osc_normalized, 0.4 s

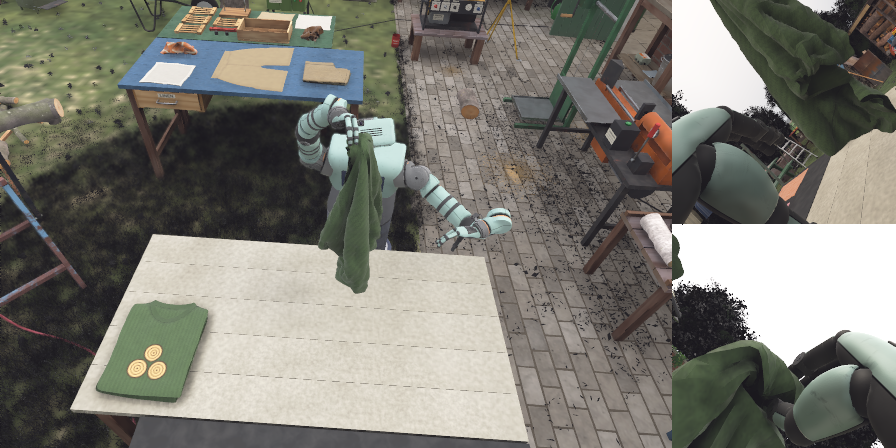R 642 1 704, 85 34 -40, 37 16 92, 3, tips 16 37 101, 18 53 106, 2 52 106. L 556 346 275, 35 -54 -77, -41 65 -64, 81, tips 13 10 103, 18 -89 104, 3 -90 105. Base. Camera 1564 105 1372, -68 -10 -73, -19 98 4

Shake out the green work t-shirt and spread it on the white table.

[0.000, 0.000, 0.000, 0.000, 0.000, 0.000, 1.00, 0.000, 0.000, 0.000, 0.000, 0.000, 0.000, 0.000, 0.000, 0.000, 0.000, 0.000, 0.000, 0.000, 0.000, 0.000, -1.00, 0.000, 0.000, 0.000, 0.000, 0.000, 0.000, 0.000, 0.000, 0.000, 0.000, 0.000, 0.000]
